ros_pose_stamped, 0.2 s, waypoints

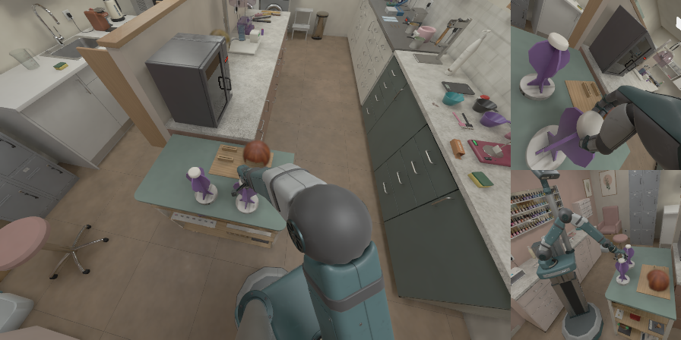R 100 599 272, 0 1 -100, 9 100 1, 48, tips 15 15 124, 21 78 125, 5 79 126. Base. Head 63 57. Camera -28 235 970, 25 48 -84, 89 -46 0
pose: {position: {x: 0.1000, y: 0.5987, z: 0.2724}, orientation: {x: 0.043, y: 0.999, z: 0.004, w: 0.002}}
gripper: {position: 0.0483}
thumb: {thumb_x: 0.0147, thumb_y: 0.0150, thumb_z: 0.1244}
index: {index_x: 0.0214, index_y: 0.0776, index_z: 0.1252}
middle: {middle_x: 0.0047, middle_y: 0.0790, middle_z: 0.1255}
base: {forward: 0.0000, left: 0.0000, turn_left: 0.000}
head: {pan: 1.098, tilt: 1.001}

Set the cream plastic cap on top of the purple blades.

pose: {position: {x: 0.1000, y: 0.5987, z: 0.2727}, orientation: {x: 0.043, y: 0.999, z: 0.003, w: 0.002}}
gripper: {position: 0.0408}
thumb: {thumb_x: 0.0147, thumb_y: 0.0140, thumb_z: 0.1243}
index: {index_x: 0.0214, index_y: 0.0786, index_z: 0.1252}
middle: {middle_x: 0.0047, middle_y: 0.0800, middle_z: 0.1255}
